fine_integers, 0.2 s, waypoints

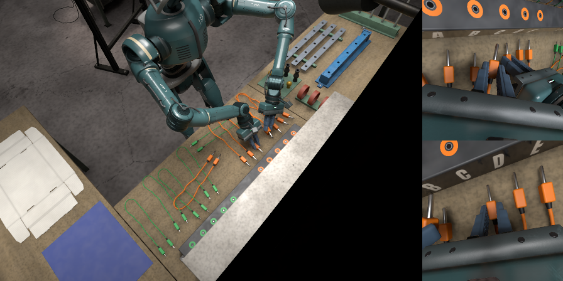R 531 -59 15, 51 -6 -86, -11 -99 0, 15. L 531 24 67, 31 -54 -78, -38 -82 42, 15. Base. Camera 872 -577 1134, -40 31 -86, 72 68 -9
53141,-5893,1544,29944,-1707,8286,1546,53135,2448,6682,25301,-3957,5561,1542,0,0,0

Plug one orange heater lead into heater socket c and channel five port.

53146,-5758,1847,30023,-1734,8202,0,53235,2393,6983,25229,-3361,5045,0,4,12,5
